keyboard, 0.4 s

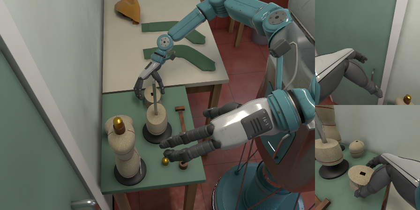R -61 917 790, 17 81 -57, -96 0 -28, 84, tips 15 -2 124, 24 96 126, 6 98 125. L 40 409 271, -64 67 38, 65 21 73, 96, tips 15 12 123, 21 -106 124, 4 -106 125. Base. Camera 967, -3 78 62, 100 4 0

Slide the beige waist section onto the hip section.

R> d1 f6 s5 z2 thumb 0 -3 0 index 0 2 0 middle 0 -1 0
